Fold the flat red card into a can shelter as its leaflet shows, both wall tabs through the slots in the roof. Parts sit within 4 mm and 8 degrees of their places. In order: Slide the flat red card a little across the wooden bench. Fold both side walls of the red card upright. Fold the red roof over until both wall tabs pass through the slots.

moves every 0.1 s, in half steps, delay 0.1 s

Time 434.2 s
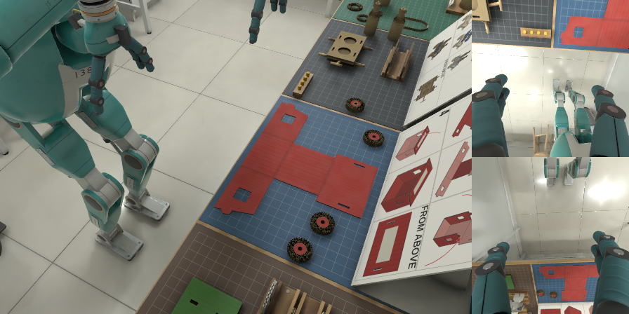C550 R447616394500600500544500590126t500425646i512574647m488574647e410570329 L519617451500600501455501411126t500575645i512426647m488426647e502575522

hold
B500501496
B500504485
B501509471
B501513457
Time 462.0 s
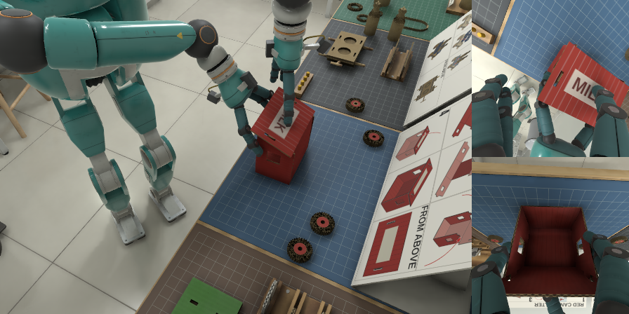C550 R519645391558576472538505592113t500433646i512559649m488568648e420580375 L526634404500600497506497400126t500575645i512426646m488426648e535581480

hold
L501516502
Lt500495503
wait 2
Rt500508502i500497501m500488503 Lt500495502
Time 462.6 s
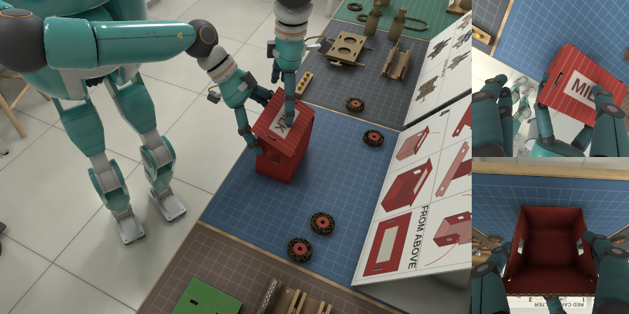C550 R519644391558576472538505593113t500433646i512559649m488568648e420580375 L526634403500600496505496400126t500575646i512426646m488426648e535582480

Rt500503501i500499500m500496501
Rt500499500i500501500m500501500
R499498498t500499500i500502500m500502500 L501514502
R499500498 L503510501
R498504501 L504510501
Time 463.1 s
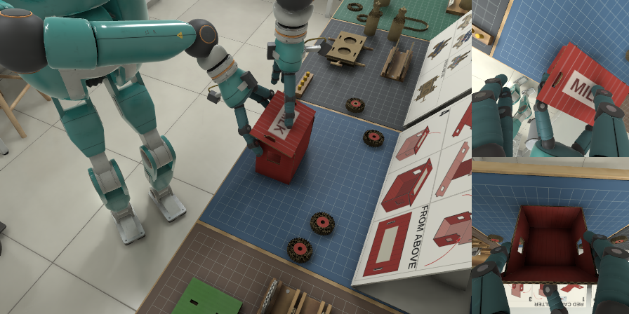C550 R519644390559576472538505593116t500432646i512560649m488571647e420580374 L526635403500600497505497400126t500575646i512426646m488426648e535582480

R498506501m500498501
L504510501
R499504498 Lt500496501
Rm500497501 L504508499
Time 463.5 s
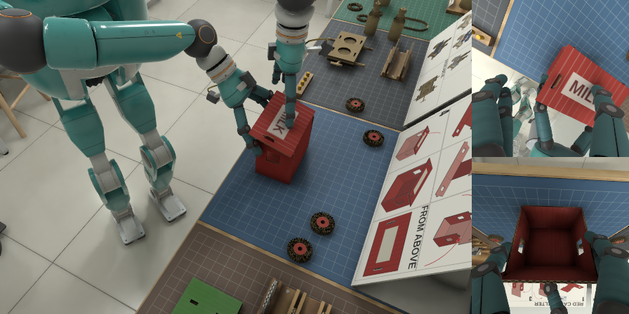C550 R519644391559576472538505592117t500431646i512561649m488571647e420580374 L527635403500600498505498400126t500575646i512426646m488426648e535582479

hold
R500502500 L503508501
Rm500497501 Lt500497501
Rm500497501
Lt500497501
R501502497m500497501
Lt500497501
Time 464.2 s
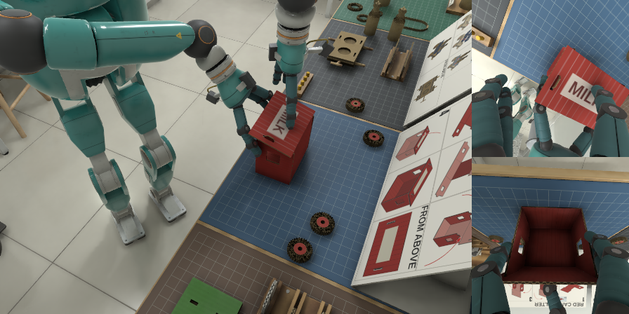C550 R518645391559576472538505592117t500431646i512561649m488571647e420580374 L527635403500600498505498400126t500575645i512426646m488426648e535582479

Rm500496501
Lt500497501
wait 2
Rm500496502 L501492502t500497502
L501476502
L499462504
L500454511t500502499
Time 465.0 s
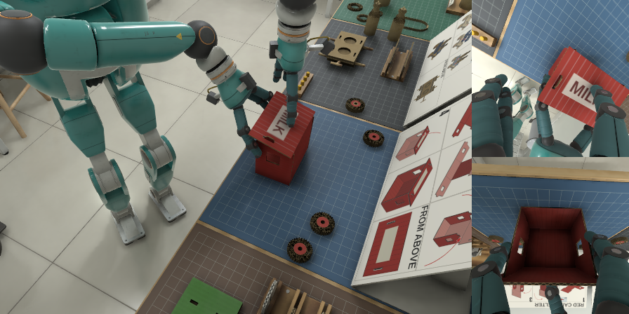C550 R519645390558576472538505592117t500431646i512561649m488570648e420581374 L527633403500600500505500400126t500573646i512426646m488426648e535581479

Rm500497501 L504448524
L505446532
Rm500498501 L504454530
Rt500502501 L504466522
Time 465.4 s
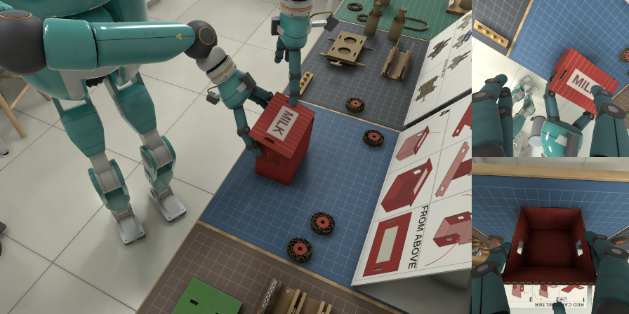C550 R519645390559576472538505592117t500430646i512561649m488569648e419581374 L528622408500600500506500400126t500574646i512426646m488426648e535577482

L502482512
Rm500498500
hold
hold
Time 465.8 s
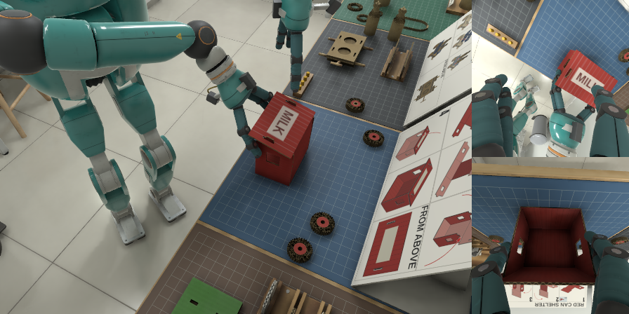C550 R518645390559576472538505592117t500430646i512561649m488569648e419581374 L528617411500600500506500400126t500575645i512426646m488426648e535574485

Rt500492498i500516495m500509496
Rt500482492i500525490m500520489
Rt500473484i500530485m500529482
Rt500475481i500530482m500528482
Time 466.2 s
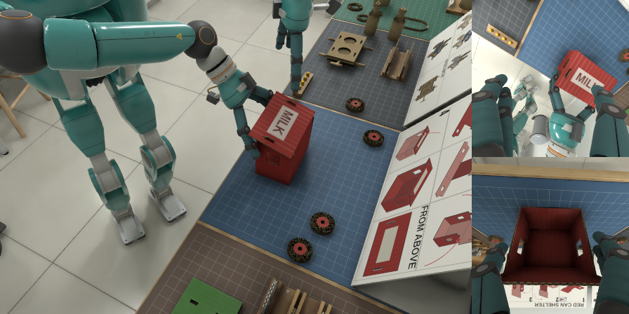C550 R519645390559576472538505592126t500420642i512577644m488580643e420581374 L528617411500600500506500400126t500575645i512426646m488426648e535574485

Rt500483486i500521487m500517489
Ri500512492
hold
hold
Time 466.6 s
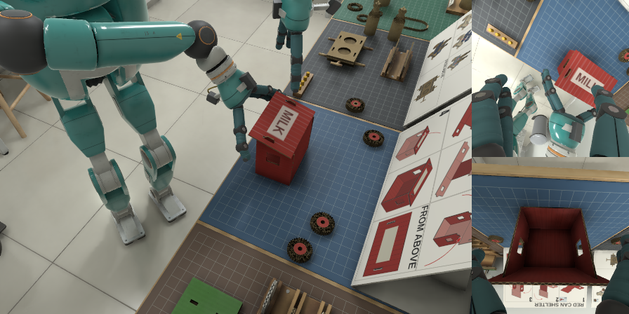C550 R519645390559576472538505592126t500398626i512602629m488602629e420581374 L528617411500600500506500400126t500575645i512426646m488426648e535574485

hold
R477498512
R452494525
R438490530
R433490534
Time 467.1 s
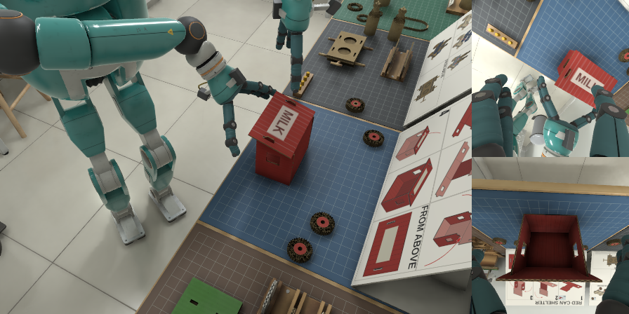C550 R512644394559576472538505592126t500398626i512602629m488602629e417579372 L528617411500600500506500400126t500575645i512426646m488426648e535575485

R441490531501500502500e482478485
R454492525e488480491
R473496514 Le499494504
hold
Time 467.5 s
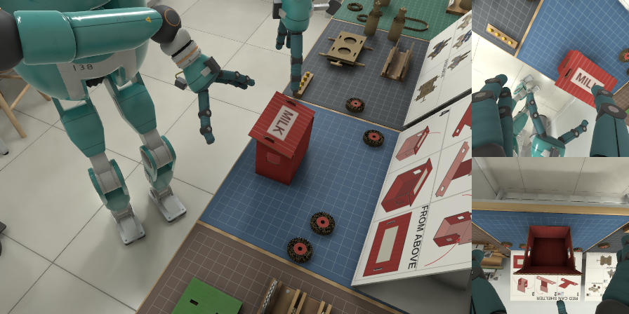C550 R500642400558576472538505593126t500398626i512602629m488602629e413575368 L528617411500600500506500400126t500575645i512426646m488426648e535575485

hold
R500502500
hold
hold
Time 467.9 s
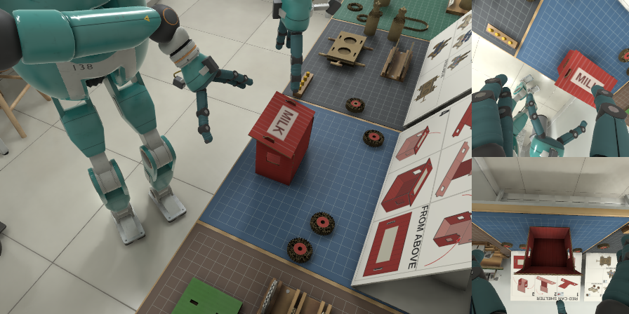C550 R500642400558576472538505592126t500398626i512602629m488602629e413575368 L528617411500600500506500400126t500575645i512426646m488426648e535574485

hold
hold
hold
hold
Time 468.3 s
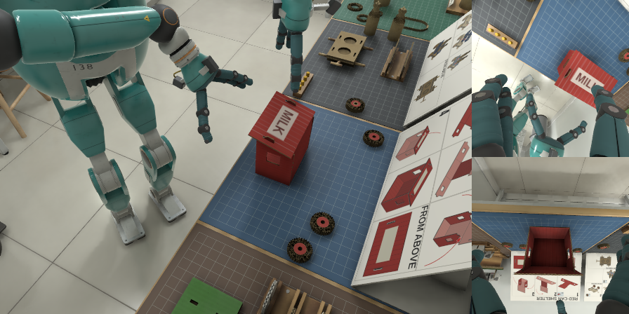C550 R500642400558576472538505592126t500398626i512602629m488602629e413575368 L528617411500600500506500400126t500575645i512426646m488426648e535574485

hold
hold
hold
hold
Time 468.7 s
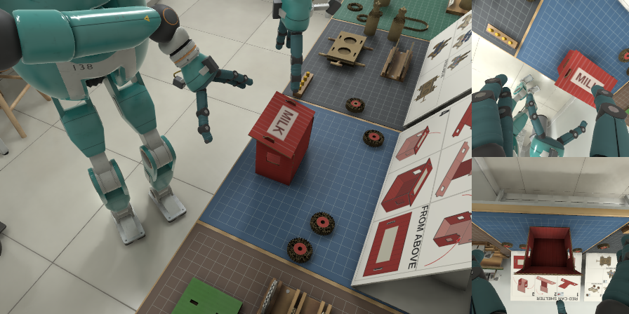C550 R500642400558576472538505592126t500398626i512602629m488602629e413575368 L528617411500600500506500400126t500575645i512426646m488426648e535574485

done
